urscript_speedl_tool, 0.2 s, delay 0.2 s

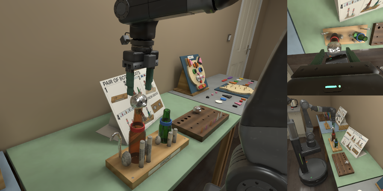R -4 181 542, -1 100 1, 69 0 73, 72. Base. Camera 483, 2 35 94, 100 -5 0

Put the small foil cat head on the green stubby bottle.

speedl(in_tool([0.013, 0.229, 0.036, 0.00, 0.00, 0.00]), a=5)
rq_move(89)
set_base([0.000, 0.000, 0.00])
